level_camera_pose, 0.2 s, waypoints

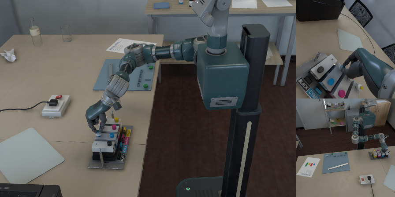R -258 901 1076, -2 100 -1, -98 -2 -20, 0, tips 14 36 124, 16 55 126, 7 43 66, -10 40 59, -21 40 53. Base. Camera 1768, -3 57 82, 100 5 0
R436725519498600499402498480000t500500500i500500500m500500500r500500500l500500500 B500500500

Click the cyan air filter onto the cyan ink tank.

R436727519499600500402499480000t500501500i501498500m500500498r500500499l500501498 B500499500
